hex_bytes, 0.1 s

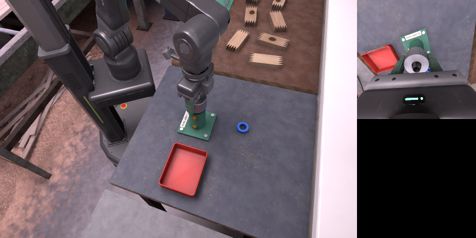R 6 543 396, -1 100 0, 55 0 84, 57. Camera 674, -7 85 53, 100 9 0

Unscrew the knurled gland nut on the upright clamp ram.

8008008007FF803565960
